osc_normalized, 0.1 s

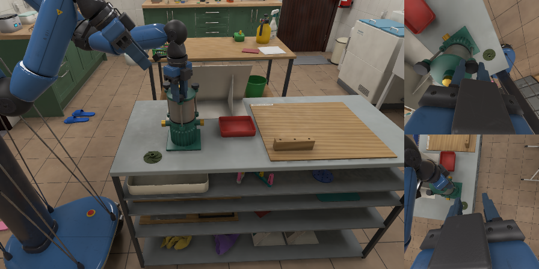R 569 -61 450, 54 17 -82, 30 -95 0, 49. L 644 94 258, 0 0 -100, -66 -75 0, 30. Base. Camera 729 -718 682, -1 80 -59, 100 0 -1

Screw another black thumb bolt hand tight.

[0.000, 0.000, 0.000, 0.000, 0.000, 0.000, -0.03, 0.000, 0.000, 0.003, -0.004, 0.003, -0.326, 1.00, 0.000, 0.000, 0.000]
